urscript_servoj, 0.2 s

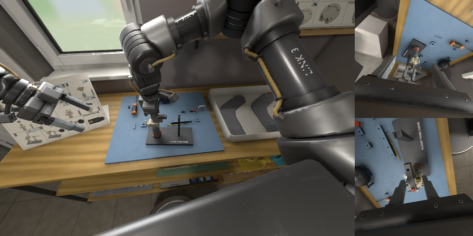R joints 120 2 -110 105 -67 19 120, 477 -27 1016, 11 -3 -99, -95 30 -11, 40. L joints 107 54 -83 117 -69 31 77, 461 211 1100, 0 -56 -83, 100 0 0, 87. Torso joints 707. Base. Head -16 50. Camera 125 -21 1400, 62 -18 -76, -28 -96 0
servoj([2.0955, 0.0322, -1.9176, 1.8342, -1.1748, 0.3239, 2.0878]) # right
rq_move(162) # right
servoj([1.8738, 0.9462, -1.4518, 2.0496, -1.2092, 0.5398, 1.3410]) # left
rq_move(54) # left
set_torso([0.707])
set_base([0.000, 0.000, 0.0000])
set_head([-0.2800, 0.8651])

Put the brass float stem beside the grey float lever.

servoj([2.1217, 0.0598, -1.9111, 1.8261, -1.1857, 0.3521, 2.0501]) # right
servoj([1.8740, 0.9453, -1.4517, 2.0500, -1.2091, 0.5393, 1.3423]) # left
set_base([0.000, 0.000, 0.0003])
